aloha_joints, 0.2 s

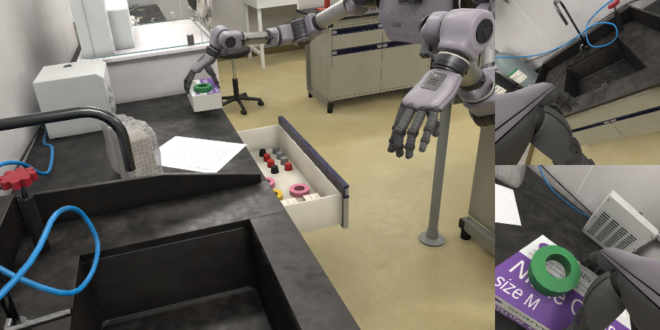R joints 11 61 78 53 -59 11, 492 -688 898, 0 0 -100, 94 -34 0, 96, tips 15 -13 122, 27 112 121, 5 111 124, -17 111 120, -40 101 104. L joints 42 28 99 29 -103 4, 592 425 1050, 0 0 -100, -100 0 0, 96, tips 15 12 123, 26 -105 124, 5 -106 125, -16 -106 122, -40 -102 103. Torso joints 408. Base. Camera 1301 954 1437, -46 -77 -44, -83 55 -9
[0.725, 0.495, 1.730, 0.506, -1.790, 0.077, 1.00, 0.015, 0.012, 0.123, 0.026, -0.105, 0.124, 0.005, -0.106, 0.125, -0.016, -0.106, 0.122, -0.040, -0.102, 0.103, 0.197, 1.067, 1.360, 0.931, -1.027, 0.186, 1.00, 0.015, -0.013, 0.122, 0.027, 0.112, 0.121, 0.005, 0.111, 0.124, -0.017, 0.111, 0.120, -0.040, 0.101, 0.104, 0.408, 0.000, 0.000, 0.000]

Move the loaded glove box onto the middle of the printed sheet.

[0.725, 0.493, 1.730, 0.505, -1.789, 0.077, 1.00, 0.015, 0.012, 0.123, 0.026, -0.105, 0.124, 0.005, -0.106, 0.125, -0.016, -0.106, 0.122, -0.040, -0.102, 0.103, 0.201, 1.069, 1.358, 0.934, -1.030, 0.183, 0.98, 0.013, 0.017, 0.124, 0.026, 0.086, 0.127, 0.005, 0.094, 0.125, -0.016, 0.100, 0.123, -0.042, 0.101, 0.103, 0.408, 0.000, 0.000, 0.000]
